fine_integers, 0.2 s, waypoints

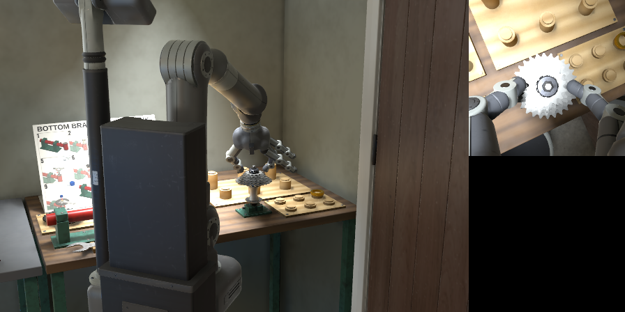R 571 27 147, 48 13 -87, 34 -94 5, 58, tips 0 -42 175, 30 125 157, 0 39 177, -30 125 157. Base. Camera -1137 -600 683, 89 36 -26, 37 -93 -1
57094,2686,14707,-29490,-5343,-7982,5810,0,-4202,17471,3034,12450,15677,0,3938,17686,-3034,12456,15688,0,0,0

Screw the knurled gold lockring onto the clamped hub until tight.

58163,2587,16695,-29024,-6866,-7733,5321,0,-3702,16471,3034,12415,15717,0,4038,17486,-3034,12463,15680,-6,1,2
